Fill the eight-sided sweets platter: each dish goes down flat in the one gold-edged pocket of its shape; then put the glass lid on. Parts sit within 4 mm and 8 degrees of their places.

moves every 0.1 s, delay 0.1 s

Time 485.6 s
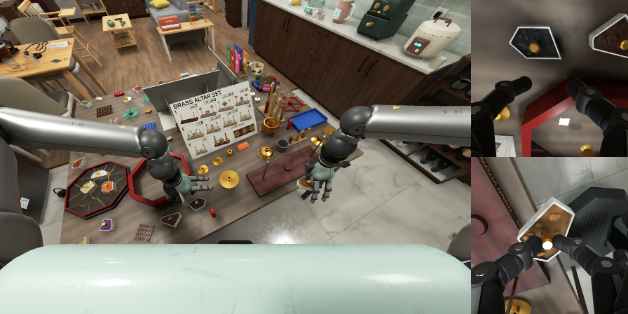C556 R574644321501600497515497401008t500484644i523577645m500510647r477577645e628538286 L450654307502600501408502460036t500528645i523397629m500474646r477397629e382548302 E500556

L510524497500506499500
L500515499
L497507498
hold
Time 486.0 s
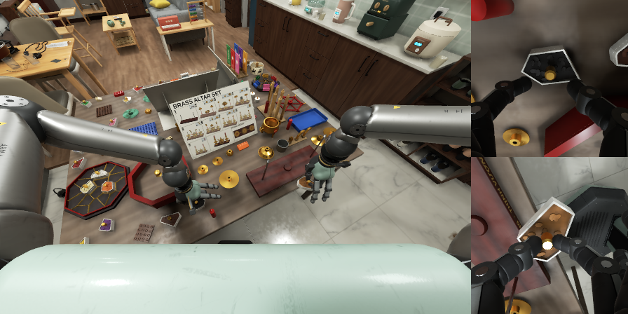C556 R574644321501600497515497401008t500484644i523577645m500510647r477577645e628539286 L455663306502600500405502470036t500528645i523397629m500474646r477397629e390554308 E500556

hold
L501503499t500499500m500501500
L501508500501500501500t500496500m500505500
L500512500
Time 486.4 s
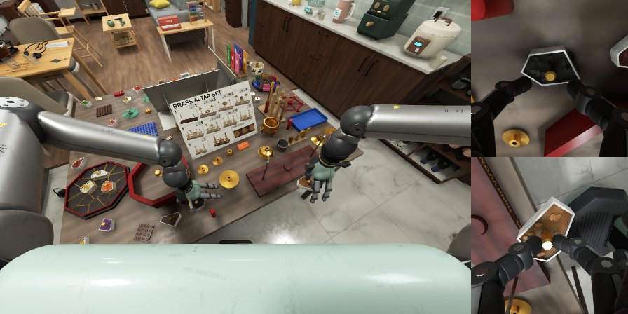C556 R574644321501600497515497401008t500484644i523577645m500510647r477577645e628538286 L456664306503600500405503469035t500527645i523397629m500474646r477397629e389554308 E500556

L499512500t500496500
L499509499t500496500m500504500
L499506499t500496500m500504500
Lt500496500m500504500
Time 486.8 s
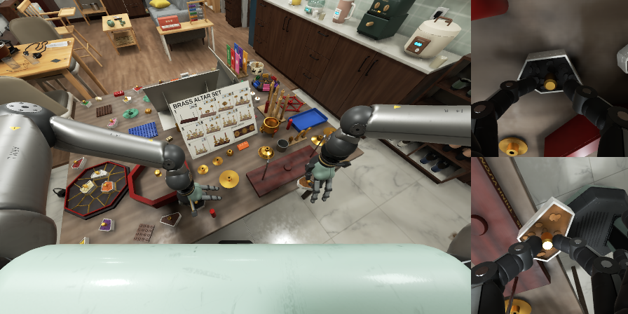C556 R574644321501600497515497401008t500484644i523577645m500510647r477577645e628538286 L455669306502600501405502469026t500523645i523397629m500480646r477397629e391558309 E500556

L500500499t500496500m500504500
Lt500496500m500504500
Lt500496500m500504500
Lt500496500m500504500
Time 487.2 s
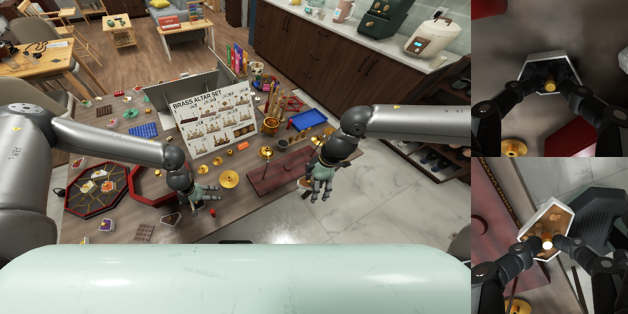C556 R574644321501600497515497401008t500484644i523577645m500510647r477577645e628538286 L456669306502600501405502469017t500519645i523397629m500484646r477397629e391558309 E500556

Lt500496500m500504500
Lt500496500m500504500
L500498499t500501500m500501500
L500489499t500496498i500502501m500507497r500502501
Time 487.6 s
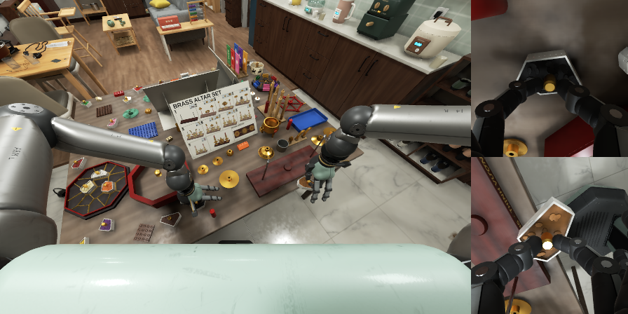C556 R574644321501600497515497401008t500484644i523577645m500510647r477577645e628538286 L456669306502600501405502469011t500516645i523397629m500487647r477397629e391558309 E500556

L499477499t500492497i500505504m500514494r500505504
L499461499t500489495i500506505m500517492r500506505
L501451501i500506505r500506505
L505455516t500489496i500506505m500516493r500506505
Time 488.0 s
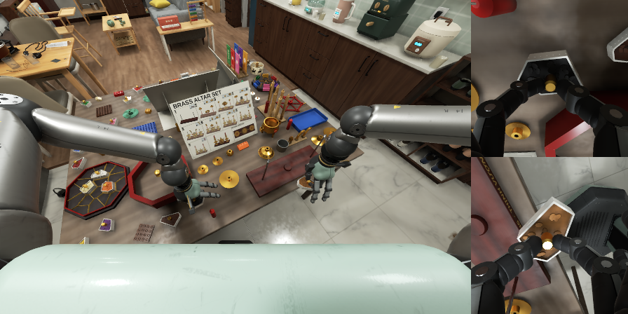C556 R574644321501600497515497401008t500484644i523577645m500510647r477577645e628538286 L456657306502600501405502469009t500515644i523402633m500489646r477402633e389553308 E500556

L508466530i500506505r500506505
L509480532i500507505r500507505
L508492526i500507504r500507504e511491507
L504497514
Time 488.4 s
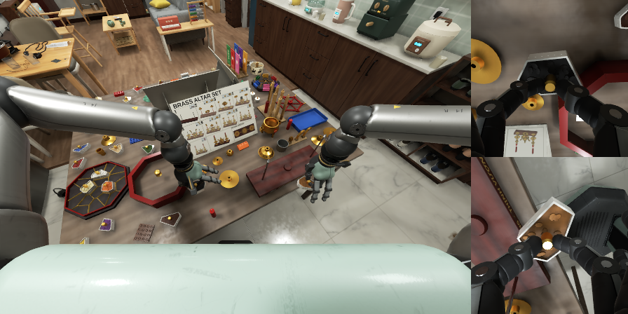C556 R574644321501600497515497401008t500484644i523577645m500510647r477577645e628539286 L459645318502600501405502469009t500515644i523409639m500489646r477409639e391543309 E500556

L501498504i500505503r500505503
Li500507504r500507504
hold
hold
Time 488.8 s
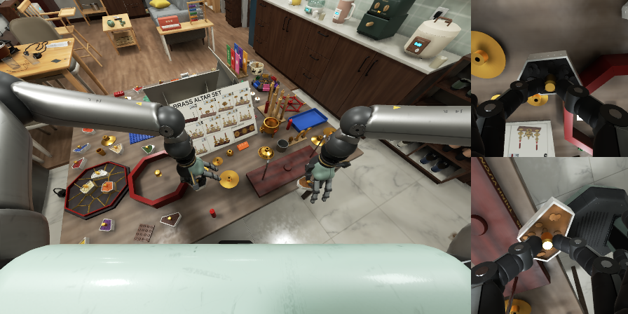C556 R574645321501600497515497401008t500484644i523577645m500510647r477577645e628539286 L460644320502600501405502469009t500515644i523416643m500489646r477416643e393542310 E500556

L500500499
L500501499
L499501498
hold
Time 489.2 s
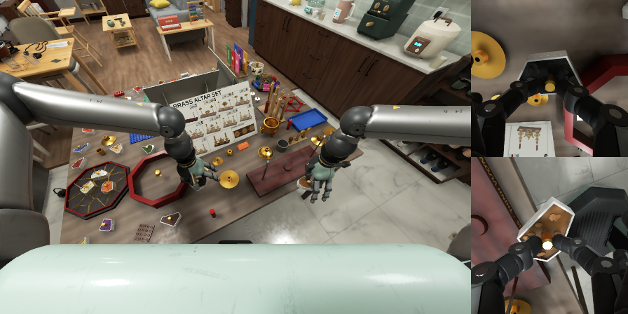C556 R574645321501600497515497401008t500484644i523577645m500510647r477577645e628539286 L460645320502600501405502469009t500515644i523419644m500489646r477419644e393542310 E500556

hold
hold
B499501500
B497503499
B493507497
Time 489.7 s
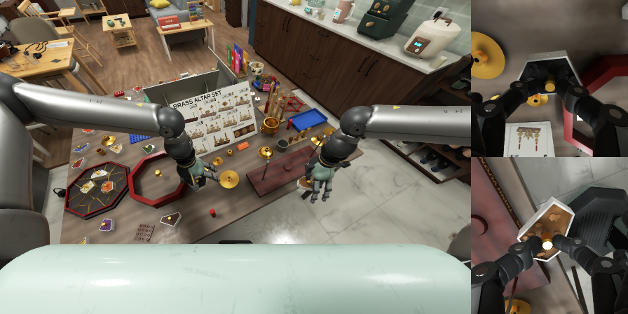C556 R574645321501600497515497401008t500484644i523577645m500510647r477577645e628539286 L460645320502600501405502469009t500515644i523419644m500489646r477419644e393542310 E500556

B489512496
B485517495
B481520493
B478524492
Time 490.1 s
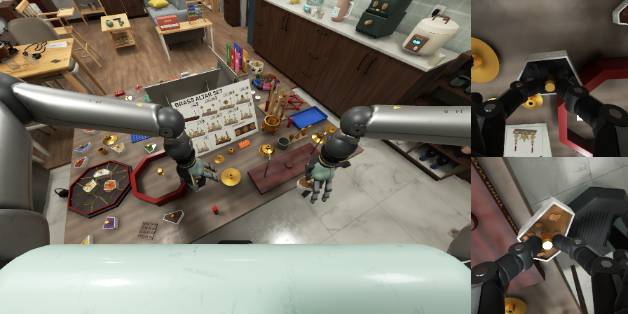C556 R574645320500600497515497401008t500484644i523577645m500510647r477577645e627539286 L459645320502600501405502469009t500515644i523419644m500489646r477419644e392542310 E500556

B475527491
B472531490
B468534489
B466537488
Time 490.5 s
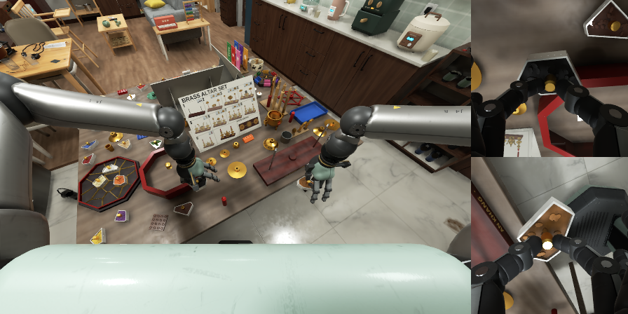C556 R574645320500600497515497401008t500484644i523577645m500510647r477577645e628539286 L459645320502600501405502469009t500515644i523419644m500489646r477419644e392542310 E500556

B463540486
B460544485
B459545485
B456548484
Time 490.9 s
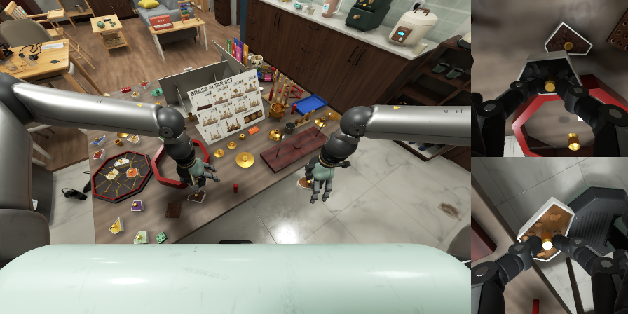C556 R574645320501600497515497401008t500484644i523577645m500510647r477577645e628539286 L459645320502600501405502469009t500515644i523419644m500489646r477419644e392542310 E500556

B455550484
B453551483
B452553483
B452553482
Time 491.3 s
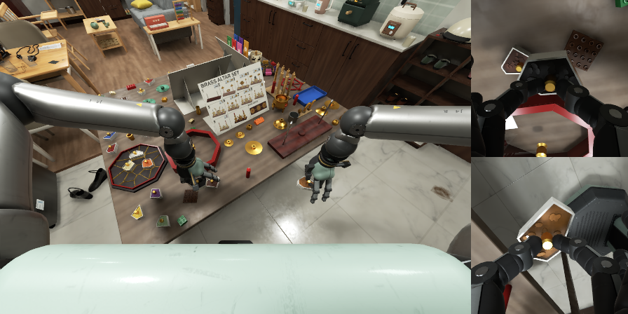C556 R574645320500600497515497401008t500484644i523577645m500510647r477577645e628539286 L460645320502600501405502469009t500515644i523419644m500489646r477419644e392542310 E500556

B451555482
B450555482
B450555482
B450555481
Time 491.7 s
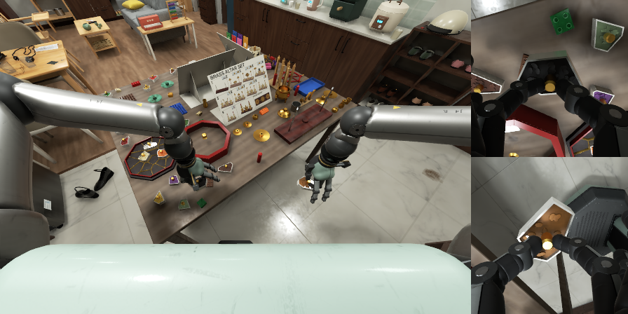C556 R574645321501600497515497401008t500484644i523577645m500510647r477577645e628539286 L460645320502600501405502469009t500515644i523419644m500489646r477419644e393542310 E500556

B451554482
B451553483
B452552483
B454551483
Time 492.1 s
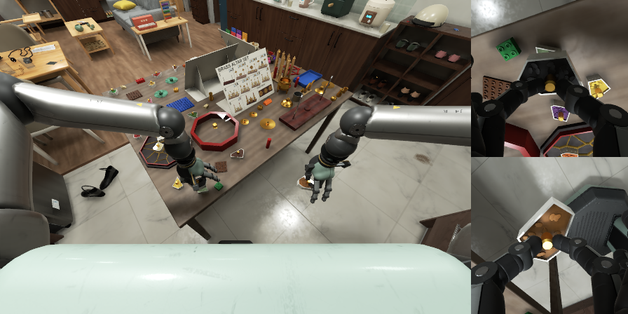C556 R574645321501600497515497401008t500484644i523577645m500510647r477577645e628539287 L460645320502600501405502469009t500515644i523419644m500489646r477419644e393542311 E500556

B455550483
B457548484
B459545485
B461543486
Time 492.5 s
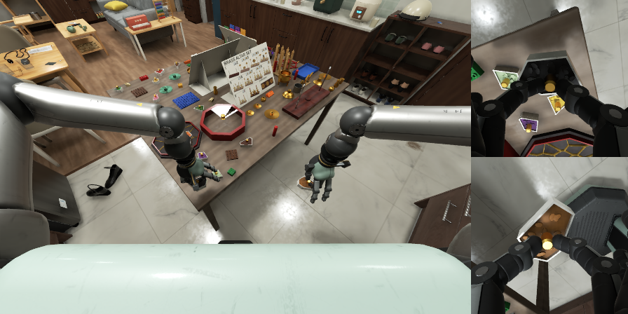C556 R574644321501600497515497401008t500484644i523577645m500510647r477577645e628539287 L460645320502600501405502469009t500515644i523419644m500489646r477419644e393542311 E500556

B464539487
B467536488
B469534489
B472531490
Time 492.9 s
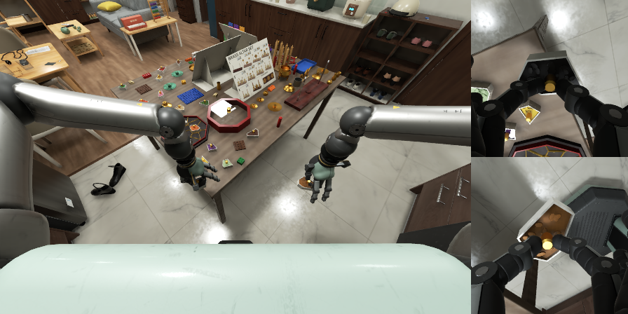C556 R574644321501600497515497401008t500484644i523577645m500510647r477577645e628539287 L460645320502600501405502469009t500515644i523419644m500489646r477419644e393542311 E500556

B476526491
B479522492
B482519494
B486515495
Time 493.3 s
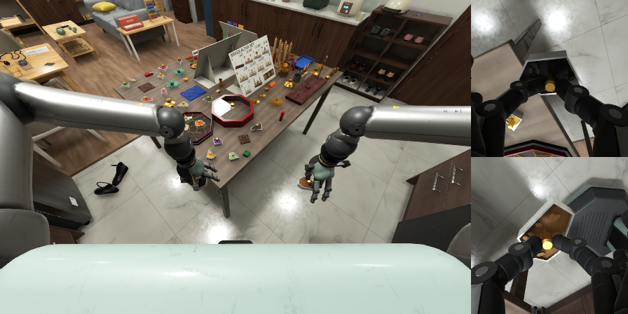C556 R575644321501600497515497401008t500484644i523577645m500510647r477577645e629539287 L460645320502600501405502469009t500515644i523419644m500489646r477419644e393542311 E500556

B490511496
B493507498
hold
hold
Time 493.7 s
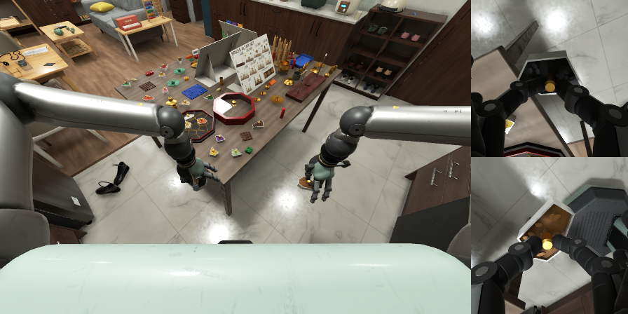C556 R574644321501600497515497401008t500484644i523577645m500510647r477577645e628539287 L460645320502600501405502469009t500515644i523419644m500489646r477419644e393542311 E500556

hold
hold
hold
hold
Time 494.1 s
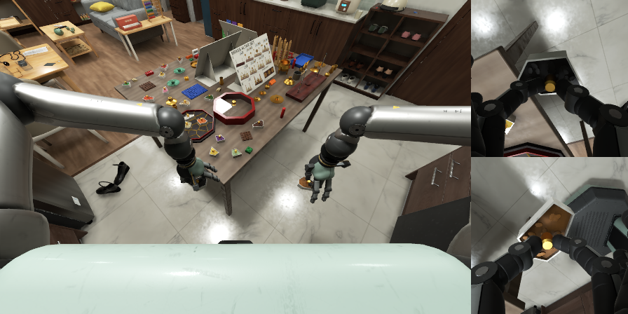C556 R574645321501600497515497401008t500484644i523577645m500510647r477577645e628539286 L460645320502600501405502469009t500515644i523419644m500489646r477419644e392542310 E500556

B500501499
B502504498
B504509495
B507515492
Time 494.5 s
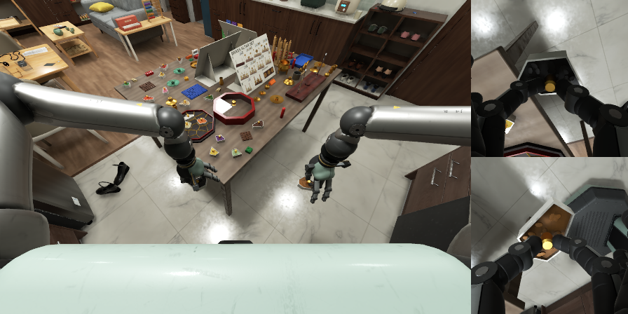C556 R574645321500600497515497401008t500484644i523577645m500510647r477577645e628539287 L460645320502600501405502469009t500515644i523419644m500489646r477419644e392542311 E500556

B509520488
B511525486
B513530483
B515535481
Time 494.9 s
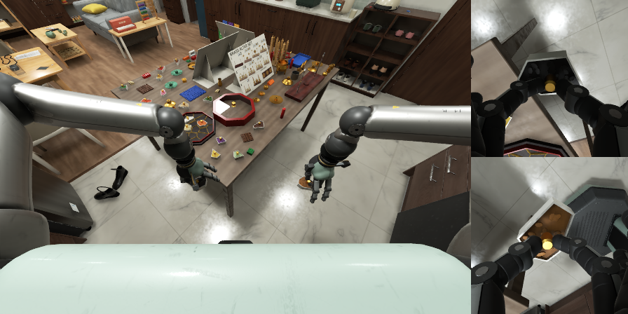C556 R574645321501600497515497401008t500484644i523577645m500510647r477577645e627539287 L459645320502600501405502469009t500515644i523419644m500489646r477419644e392542310 E500556

B518539478
B520543476
B521547473
B523550471
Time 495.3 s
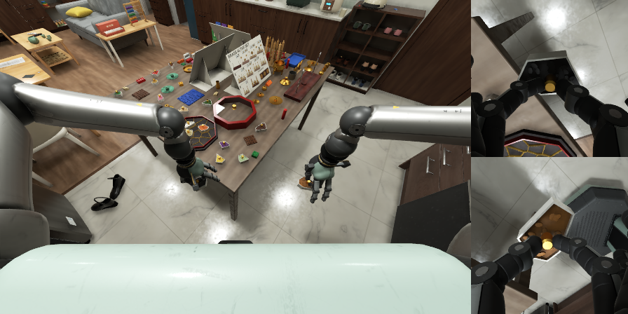C556 R574645321500600497515497401008t500484644i523577645m500510647r477577645e627539287 L459645320502600501405502469009t500515644i523419644m500489646r477419644e392542311 E500556

B525553470
B526556468
B527559466
B529562464
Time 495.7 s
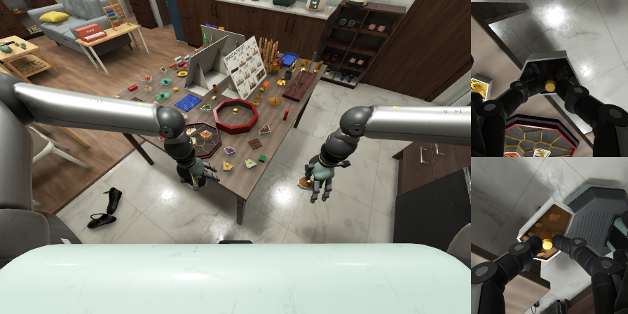C556 R574645321500600497515497401008t500484644i523577645m500510647r477577645e628539287 L460645320502600501405502469009t500515644i523419644m500489646r477419644e392542311 E500556

B530563464
B530564463
B531566462
B532567461
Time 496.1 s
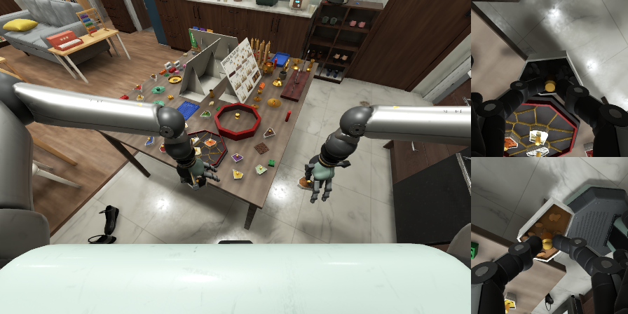C556 R574645321501600497515497401008t500484644i523577645m500510647r477577645e628539287 L460645320502600501405502469009t500515644i523419644m500489646r477419644e393542310 E500556

B532568462
B531567462
B531567462
B531565463
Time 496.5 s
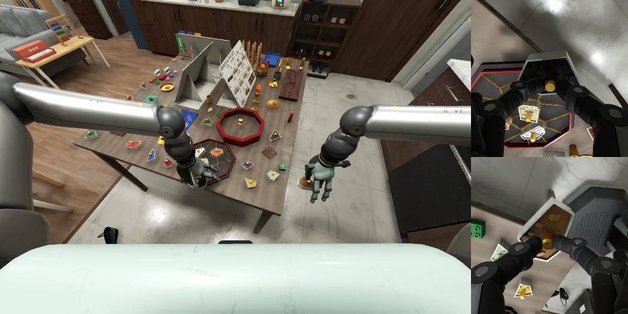C556 R574645321501600497515497401008t500484644i523577645m500510647r477577645e628539287 L460645320502600501405502469009t500515644i523419644m500489646r477419644e393542310 E500556

B530564463
B530563463
B528560465
B528559467
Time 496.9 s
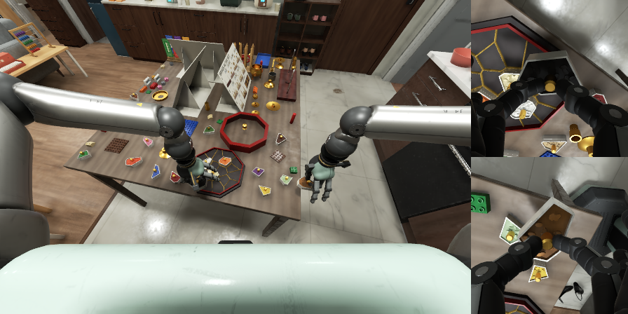C556 R574645321501600497515497401008t500484644i523577645m500510647r477577645e628539286 L460645320502600501405502469009t500515644i523419644m500489646r477419644e393542310 E500556

B525555469
B524552470
B522548472
B521545474
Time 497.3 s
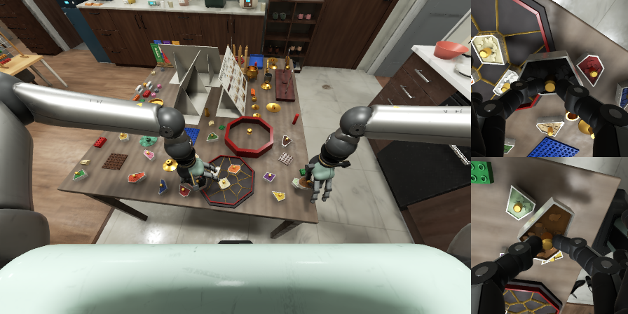C556 R575644320501600497515497401008t500484644i523577645m500510647r477577645e629539286 L460645320502600501405502469009t500515644i523419644m500489646r477419644e393542310 E500556

B519541477
B517537479
B514533481
B512528484
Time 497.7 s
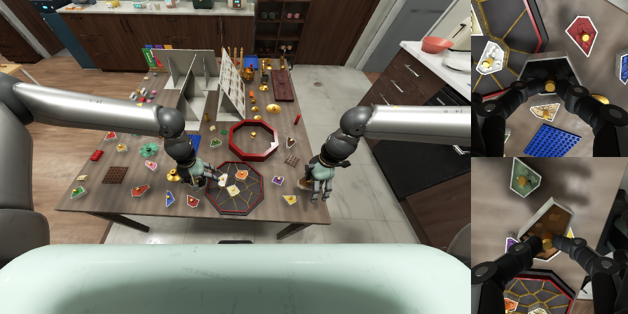C556 R574645320501600497515497401008t500484644i523577645m500510647r477577645e629539286 L460645320502600501405502469009t500515644i523419644m500489646r477419644e393542310 E500556

B510523487
B508518490
B505512493
B503507496
